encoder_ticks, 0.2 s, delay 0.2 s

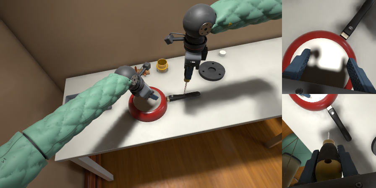R joints 94 34 -90 111 -86 91 -154, 695 -32 242, -1 0 -100, 79 -61 -1, 33. L joints 91 45 -106 105 100 -48 -27, 780 98 100, 8 -49 -87, -99 -16 0, 70. Torso joints 726. Base. Camera 371 284 716, 56 -19 -81, -44 -89 -10
3119,2432,1021,3314,1068,3080,290,33,3089,2559,845,3241,3186,1505,1739,70,726,0,0,2048

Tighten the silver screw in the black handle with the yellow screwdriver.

3107,2386,1006,3224,1048,3061,245,0,3040,2609,858,3244,3180,1614,1750,70,727,0,0,2048
